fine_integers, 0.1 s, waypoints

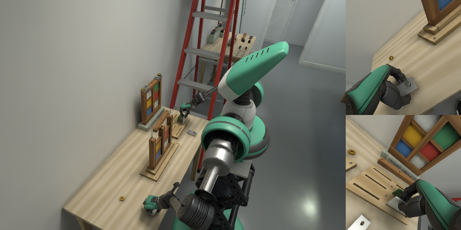R 402 -379 96, -1 -1 -100, 100 1 -1, 0, tips 15 39 124, 24 54 126, 5 54 125, -10 41 58, -21 41 53. L 272 342 15, 0 0 -100, -100 2 0, 32, tips 15 -22 124, 23 -68 125, 6 -69 124, -10 -43 56, -22 -41 51. Base. Camera -33 886 1158, 30 -72 -62, -90 -43 5
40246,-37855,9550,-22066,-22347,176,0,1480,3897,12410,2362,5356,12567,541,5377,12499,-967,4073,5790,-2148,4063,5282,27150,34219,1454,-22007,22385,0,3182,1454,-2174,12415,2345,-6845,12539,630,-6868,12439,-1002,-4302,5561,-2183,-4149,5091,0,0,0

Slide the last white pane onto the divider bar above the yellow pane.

42548,-31197,16394,-22072,-22379,40,31,1707,5700,11688,2130,4304,12158,531,4466,12035,-1014,4249,5585,-2145,4152,5098,27125,34256,1328,-22106,22278,-165,1749,1665,-4161,11944,2205,-5882,12250,559,-6062,12186,-1015,-4332,5540,-2111,-4072,5156,-22,-48,0
